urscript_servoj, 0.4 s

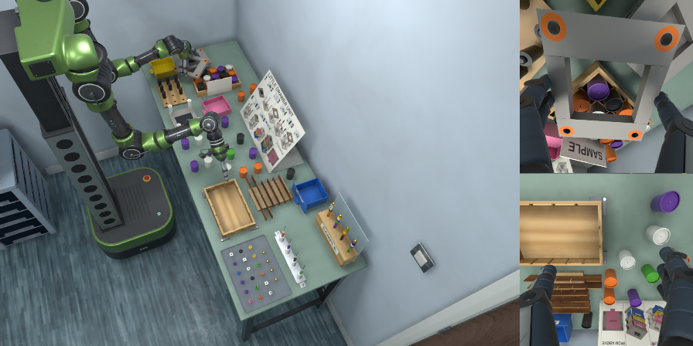R joints 14 2 111 -37 -97 -119, 458 -384 179, 0 0 -100, -9 100 0, 126, tips 0 -75 146, 12 74 147, -12 74 147. L joints 8 0 98 -27 -54 -137, 562 334 109, 22 5 -98, 73 66 19, 124, tips 0 70 145, 12 -71 146, -12 -71 146. Torso joints 732. Base. Camera 140 -1304 1669, 27 46 -84, 91 -40 7
servoj([0.2485, 0.0404, 1.9438, -0.6536, -1.6864, -2.0844]) # right
rq_move(0) # right
set_thumb([0.000, -0.075, 0.146]) # right
set_index([0.012, 0.074, 0.147]) # right
set_middle([-0.012, 0.074, 0.147]) # right
servoj([0.1452, 0.0056, 1.7181, -0.4689, -0.9380, -2.3980]) # left
rq_move(4) # left
set_thumb([0.000, 0.070, 0.145]) # left
set_index([0.012, -0.071, 0.146]) # left
set_middle([-0.012, -0.071, 0.146]) # left
set_torso([0.732])
set_base([0.000, 0.000, 0.0000])

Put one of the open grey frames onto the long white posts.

servoj([0.2482, 0.0417, 1.9413, -0.6534, -1.6860, -2.0836]) # right
servoj([0.0239, -0.2622, 1.9416, -0.2480, -0.5773, -2.7758]) # left
rq_move(35) # left
set_thumb([0.000, 0.019, 0.147]) # left
set_index([0.012, -0.031, 0.151]) # left
set_middle([-0.012, -0.031, 0.151]) # left
set_base([0.000, 0.000, 0.0001])
